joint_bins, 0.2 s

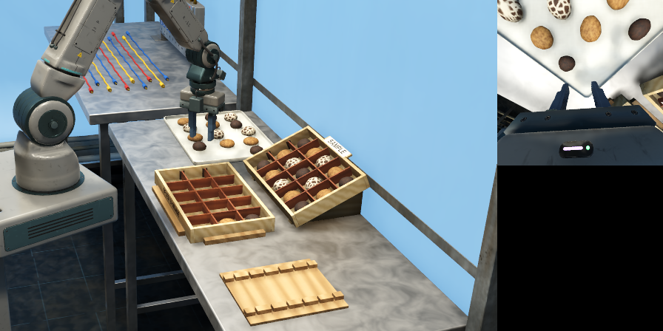R joints 8 25 9 116 -6 39 -20, 505 -7 928, 0 0 -100, 42 -91 0, 43. Torso joints 523. Base. Camera -678 -1529 1706, 61 68 -41, 76 -65 4

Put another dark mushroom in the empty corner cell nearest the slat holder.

116 137 128 118 126 129 141 99 128 128 128 128
